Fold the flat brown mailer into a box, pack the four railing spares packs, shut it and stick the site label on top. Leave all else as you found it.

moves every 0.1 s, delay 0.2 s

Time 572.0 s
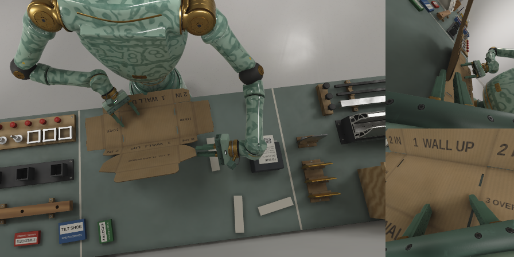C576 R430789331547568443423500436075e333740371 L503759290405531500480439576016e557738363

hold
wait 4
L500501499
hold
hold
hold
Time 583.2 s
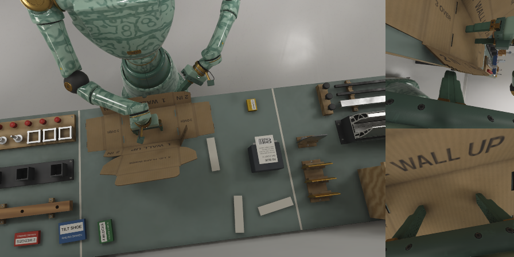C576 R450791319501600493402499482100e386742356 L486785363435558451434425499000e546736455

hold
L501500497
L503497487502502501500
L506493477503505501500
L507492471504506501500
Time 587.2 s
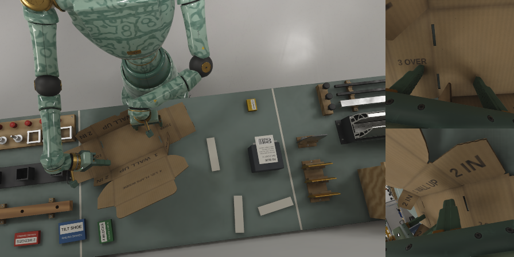C576 R411783283571571506432570479000e362735350 L449791324501600493401500485099e508737370

R490477515478479505500
R490477515477478505504
R491478515478478505500
R491480516478478504504
R490484518478478504500
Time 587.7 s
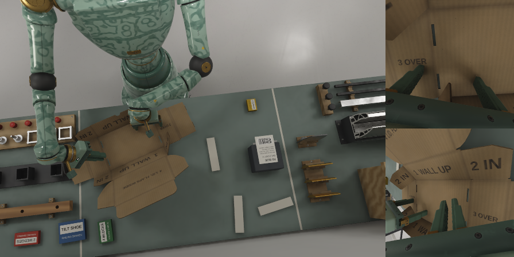C576 R406773289563578502442548434012e351740358 L449791324501600493401500485099e508737370

R490487521478478505504
R490492524478478505500e484510522
R490497526478478504504e486512527
R489501529479478504500e485512531
R489504531479478505503e486513535
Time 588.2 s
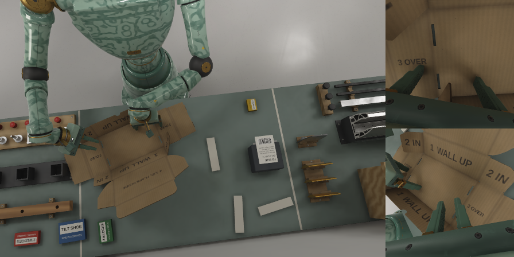C576 R401766301557582492476508403024e342744370 L449791324501600493401500485099e508737370

R489506531478479505500
R490505530478479504504
R491506529478478505500
R494509526479479505500e500511541
R504519516485485503500e514514532
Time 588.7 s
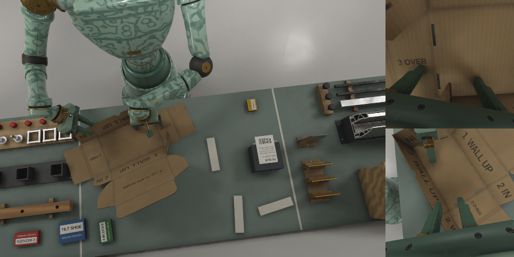C576 R395767318555581480518466408031e335751391 L449791324501600493401500485099e508737370

R514529505492492502493e524515520
R518530497497497501500e525513509
R515523495e520509502
R509512496
R503503498500500500476
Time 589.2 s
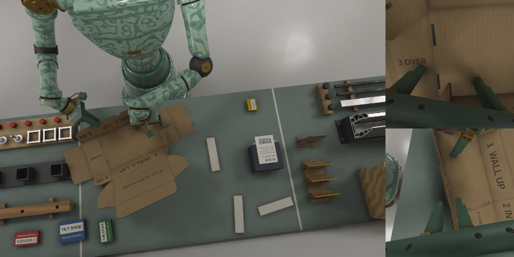C576 R400780323556579476536450422024e346758401 L449791324501600493401500485099e508737370

hold
hold
hold
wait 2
L501492502
L501474502
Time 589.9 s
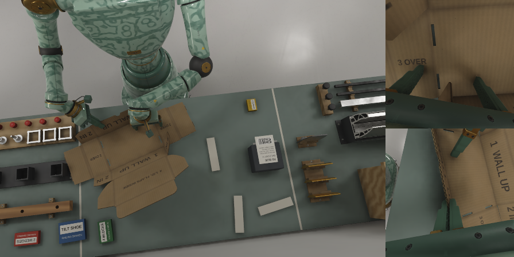C576 R402782323556579476537450422003e346758401 L449791324501600493401500485100e508737370

L502456501
L503448503
L504445503
R501500501 L503449502501501500500
R509500502 L502469501
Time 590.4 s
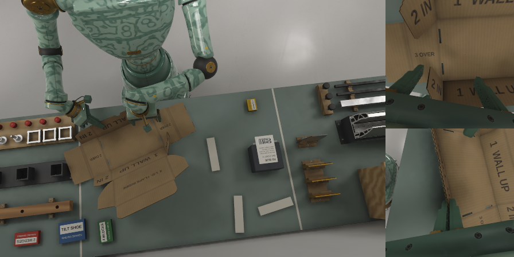C576 R402781323556579476537450422003e346758401 L450768325501600492401500485100e513726363

R518500505500501500500 L501490501
R524500508500503500500 L501498501
R527499511500504500500e520507508
R528499516500504500500e523507513
R529500520500505500500e523506519
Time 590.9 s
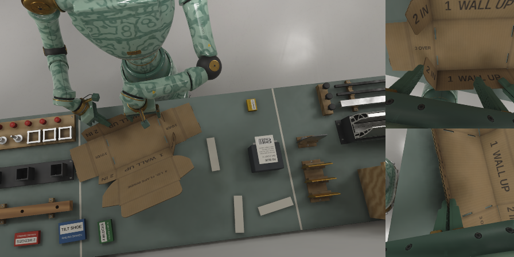C576 R411781326555579473533450420003e353760403 L451760325501600493401500485100e514720360

R527501524500507500500e523505525
R523500527500508500500e521503530
R519500529501508500500e518500533
R515501529501508499500e515497535 L500503500
R511501527500507499500e511496533 L500521500
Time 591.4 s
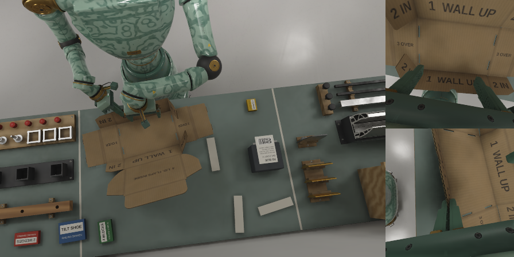C576 R425781339550579465521450416003e366762418 L451760325501600493401500485100e514720360

R507500524501505499500e507495528 L500540500
R504500514501503500500 L500548500
L500548500
L500543501
L500536501
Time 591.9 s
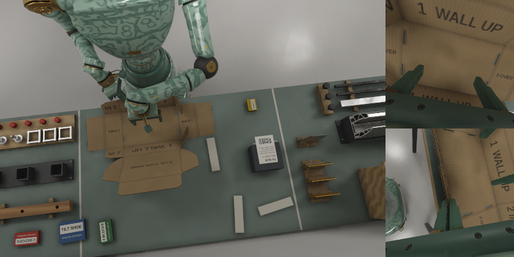C576 R429781349546579460513450415003e370760430 L451780325501600494401500485100e511732368

L500525500
L500516500
L500507500
hold
hold
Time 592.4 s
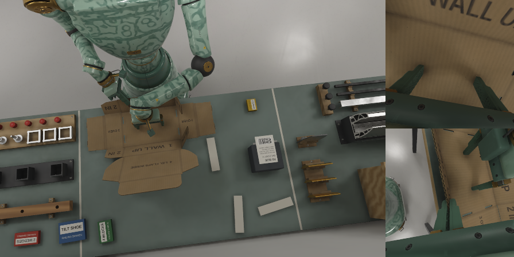C576 R429781349546579460513449415003e370760430 L451791325501600493401500486100e509737371

R500500500501500499523
hold
hold
hold
R496493502501496494500
R488481508503490483500
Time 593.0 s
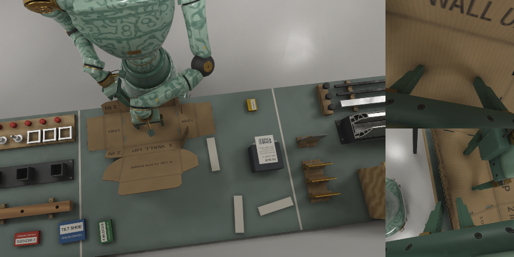C576 R429781349547579461512450414026e369760430 L451791325501600493401500486100e509737371

R484474505508492479497
R484476493514500483500
R487484481519509489494
R488489474523515494500
R488490471525517496496
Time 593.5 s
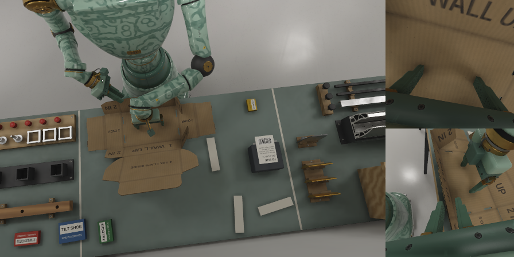C576 R422771349569568475504462408018e353760420 L451791325501600493401500486100e509737371

R488491468525518497500e493498453
R489492469525519498496e494495456
R489493469525519497500e491492457
R489495468525518497500e490489459
R490497468525518497500e493487461
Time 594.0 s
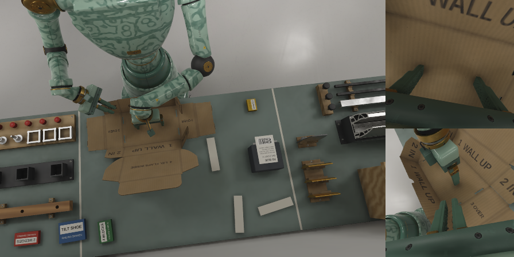C576 R416766332566573485469508405010e349758395 L451791325501600493401500486100e509737371

R491498468525519497497e495487465
R491500466525519497500e498486466
R491501465525518497500e500485468
R492501466525519497500e502484469
R493502465524518498495e505484470
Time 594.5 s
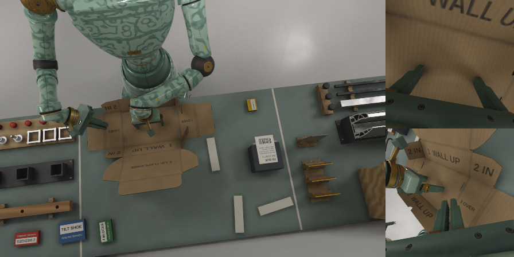C576 R410766314567574497442550436005e346750375 L451791325501600493401500486100e509737371

R494505465522517498500e509484470
R497509461517513498500e516484470
R502513455e526483467
R506519456501502500500e531481468
R509526462
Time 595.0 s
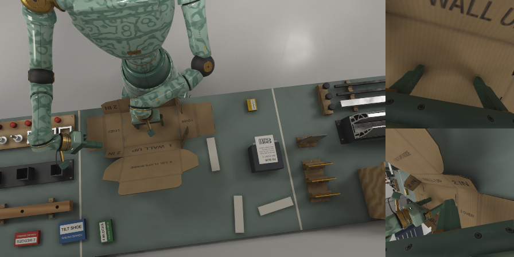C576 R407769293571570506432570479000e354740357 L451791325501600493401500486100e509737371

R510530479
R509533501
R505527517
R500514527
R497502532
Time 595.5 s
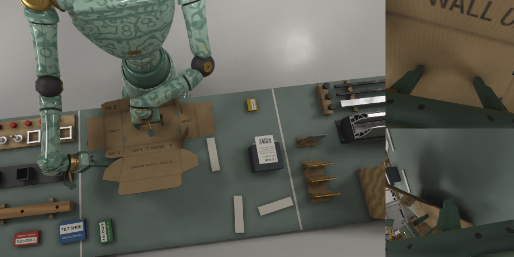C576 R411783283571570506432571480000e364738352 L451791325501600493401500486100e509737371

R496494533499500499500
R498495535499500499500
R504495535499501498500
R512495531499501497500
R520496526499501497500e503514524
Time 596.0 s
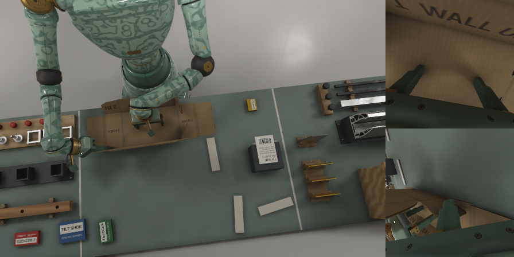C576 R411782300572570503432571479000e353750370 L451791325501600493401500486100e509737371

R528496517498502497500
R533497506497503496500
R521497500
R496498497501499500500
R484499497502498502500
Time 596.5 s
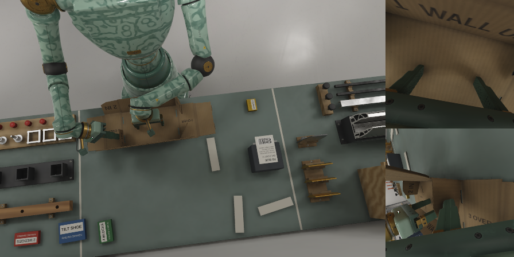C576 R424780310576565497436574480000e358755378 L451791325501600493401500486100e509737371

R490500499
hold
R500500500
hold
R499500498
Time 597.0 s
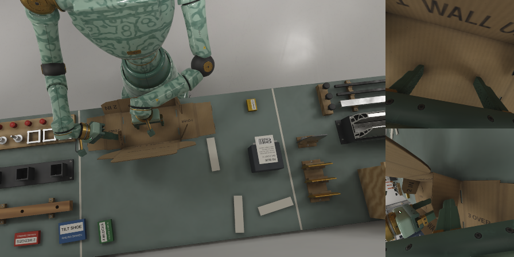C576 R420779309575567499435573480000e355754377 L451791325501600493401500486100e509737371

R492501493501499500500
R483503487501498501500
R480503483501498502500e498492485
R480503484501499502500
R474497503501499502500
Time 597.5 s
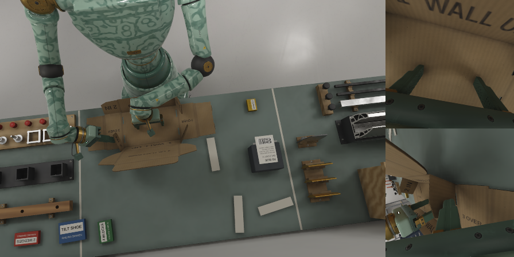C576 R414780305574568502434572479000e353751372 L451791325501600493401500486100e509737371

R468489525500500501500
R474485540497504498500
R486483545494508496500e476512559
R494482547492509495500e488513567
R498483548491509494500e495509570
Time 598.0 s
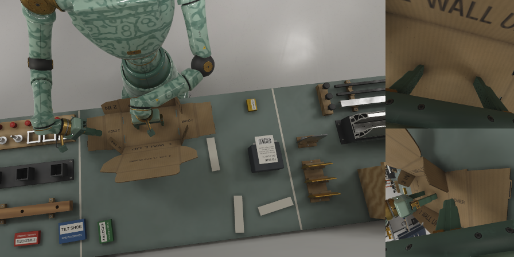C576 R401774318574567494434572480000e340753389 L451791325501600493401500486100e509737371

R498487550492509495500e501505573
R497493551494508496500e508500574
R496504551e512494570
R496516547499501499500e514490561
R500529530e520495541
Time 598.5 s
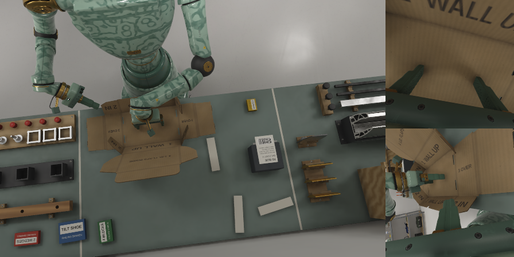C576 R399769346577559476436574479000e342754427 L451791325501600493401500486100e509737371

R507537509e524504517
R510531489e520510492
R510519476e511512476
R508505470503498500500e498511462
R506494468505495501500e487508451
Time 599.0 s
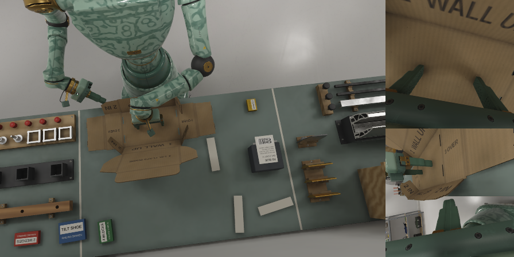C576 R403784348577559475437575479000e352756433 L451791325501600493401500486100e509737371

R509491469506493501500e486504447
R514492471507492501500e491502445
R522494477507491502500e499500448
R528495483507491502500e505499453
R532496495508491501500e509499463
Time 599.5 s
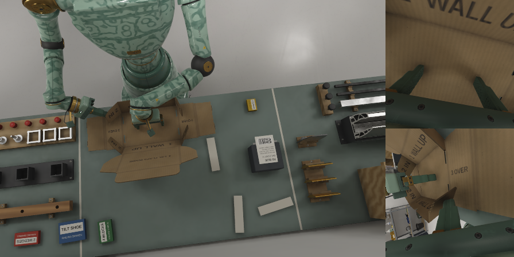C576 R410781333578562494438576479000e347759404 L451791325501600493401500486100e509737371

R531496504507491500500e511499475
R511497504502497500500
R487498500497504500500
R476500501495507499500
R475502506494507499500
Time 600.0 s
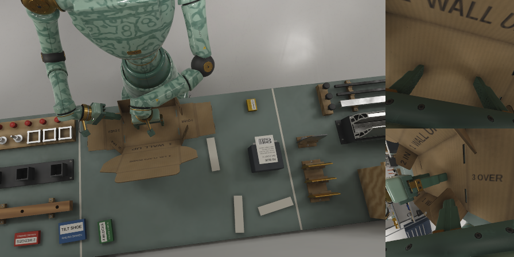C576 R418779332577563504439576479000e349758395 L451791325501600493401500486100e509737371

R477504509494507499500e495501534
R478504510495506499500e498501532
R486502506497504499500
hold
hold
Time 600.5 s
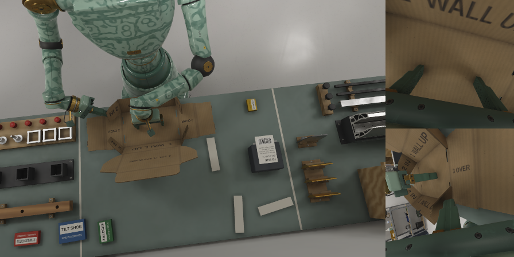C576 R406781336578561489438576479000e346758411 L451791325501600493401500486100e509737371

hold
hold
R490493484 L501484500500500500476
R479486468 L504463500500500500460
R475488467501500505500 L515454500499500500460
R474493473502500511500e483487467 L526457504499500500473e528481496
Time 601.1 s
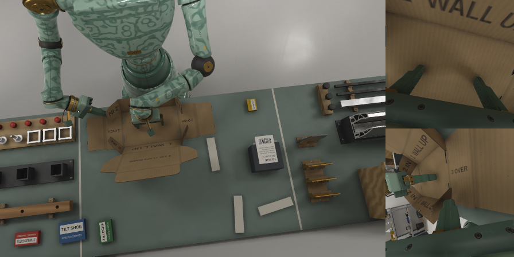C576 R403779331578561489438576479000e342756404 L451786325501600493401500486083e511734369

R476499481503500519500e483485469 L536463506e534482502
R478504487504500526500e482482468 L542471507501500500489e538483506
R477507490504500529500e485481468 L546480507502500501500e539486513
R475508491504500529500e490481469 L549489508502500501489e538490520
R475508491504500529500e495482468 L551495509502500501500e537493524
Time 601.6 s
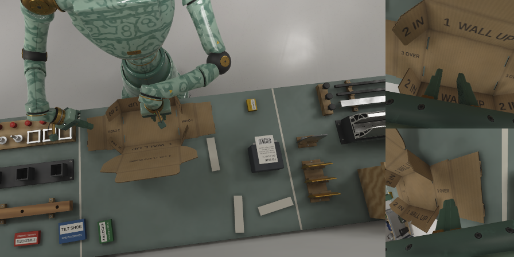C576 R389778319554584493416552483000e332747386 L469767327500600493401499486030e531725371

R476510491504501528500e501485470 L551498508503500501490e533495527
R481518493503501522500e507494481 L551500508503500501500e530496528
R487526495503500515500e512503491 L550502508502500501493
R495527498501500508500 L549508508502500501500
R499523500 L547515507502500501500
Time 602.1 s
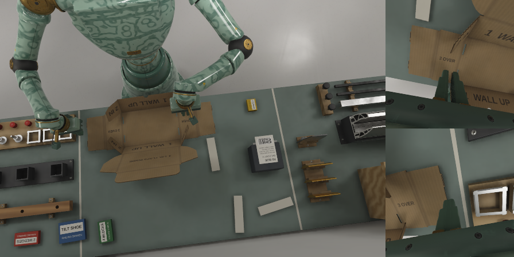C576 R377785314508600500401508486000e334742373 L497765331498600497401497486000e549723387

R500513501500500500500 L541524506
L535533505
L530540504
L524540503500500499500
L513535501
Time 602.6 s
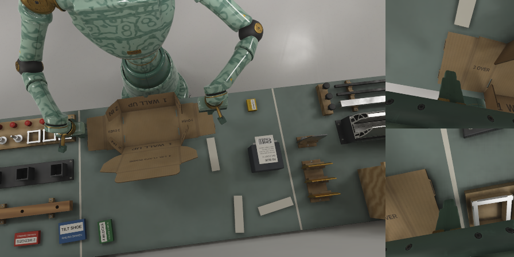C576 R376792314503600501401503486000e336744374 L520778335496600499401496485000e555726401

L502527499
L498514499
L498504500
hold
hold
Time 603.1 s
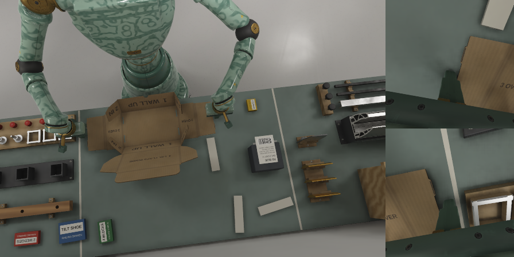C576 R376792314503600501401503486000e336744374 L525792336497600499401497486000e553730403

R504504501 L496501499e497505500
R506503502 L494501499
R509502503 L492501499
R512500503 L491500498
R510496503 L493495499
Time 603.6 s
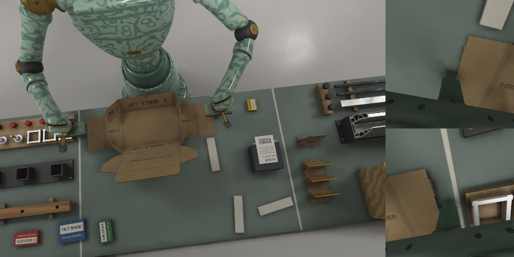C576 R377792314502600501401502486000e336744374 L524792335497600500401497486000e552731403

R505490501 L496489499
R503486501 L495486500
R505484502 L494485500
R508484502 L493484499
R510484502 L490483499
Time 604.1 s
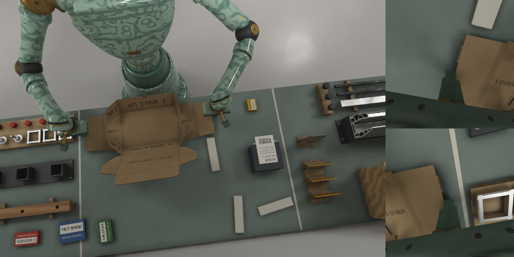C576 R379787315502600500401502486000e335742372 L522787335498600499401498486000e553729402

R512483502e502496493 L486483499
R516483503501500497500e504497493 L484484498500501503500
R520485504501500494500 L480486498499501506500
R523487504501500491500 L477487497499500508500
R526491505502500488500 L473492497498500511500
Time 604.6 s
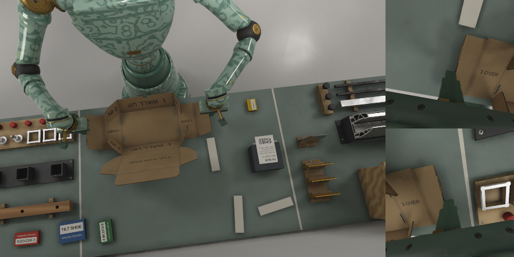C576 R385778315505600501401505486000e336740368 L517778334495600499401495486000e554726399

R526497504502500487500 L473497496498500513500
R516499503501500491500 L481501498499500509500
R506500501 L491504500500500504500
R502505501501500496500 L496507500500500504500
R501509501501500494500e505510511 L499508500499500506500
